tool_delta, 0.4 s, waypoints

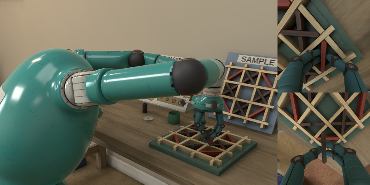R 250 433 960, -1 100 -2, 100 1 5, 6, tips 0 -11 145, 12 12 146, -12 11 146. L 261 506 1189, 1 100 -9, -2 9 100, 13, tips 0 15 145, 12 -16 147, -12 -16 146. Base. Camera 1320, 0 28 96, 100 0 0

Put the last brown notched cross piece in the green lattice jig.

R500500500500500500494t500524487i500480490m500479490 L500509478494500500504t500503500i500498500m500499500 B500500500
